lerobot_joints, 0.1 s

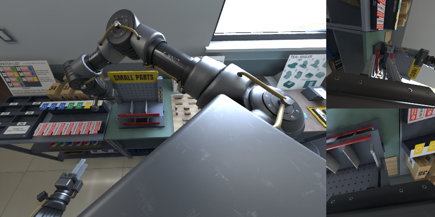R joints 99 -4 -125 73 -67 0 27, 626 -93 257, 27 -22 -94, 63 78 0, 3. L joints -8 47 -31 122 -11 -19 118, 422 189 187, 67 -61 -42, 22 -37 90, 30. Torso joints 931. Base. Head -41 56. Camera 104 -46 795, 43 -37 -83, -65 -76 0
{"right_j1.pos": 98.5, "right_j2.pos": -3.6, "right_j3.pos": -125.4, "right_j4.pos": 72.9, "right_j5.pos": -66.7, "right_j6.pos": 0.2, "right_j7.pos": 26.6, "right_grip.pos": 3, "left_j1.pos": -8.1, "left_j2.pos": 46.7, "left_j3.pos": -31.0, "left_j4.pos": 122.5, "left_j5.pos": -11.3, "left_j6.pos": -18.7, "left_j7.pos": 118.1, "left_grip.pos": 27, "t1.pos": 930.7, "forward.pos": 0.0, "left.pos": 0.0, "turn_left.pos": 0.0, "pan.pos": -40.9, "tilt.pos": 55.8}

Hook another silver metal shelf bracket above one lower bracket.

{"right_j1.pos": 97.8, "right_j2.pos": -3.7, "right_j3.pos": -125.7, "right_j4.pos": 72.3, "right_j5.pos": -66.3, "right_j6.pos": -0.1, "right_j7.pos": 26.3, "right_grip.pos": 0, "left_j1.pos": -7.9, "left_j2.pos": 46.6, "left_j3.pos": -31.0, "left_j4.pos": 122.3, "left_j5.pos": -11.5, "left_j6.pos": -18.8, "left_j7.pos": 118.2, "left_grip.pos": 27, "t1.pos": 930.7, "forward.pos": 0.0, "left.pos": 0.0, "turn_left.pos": 0.0, "pan.pos": -40.9, "tilt.pos": 55.8}
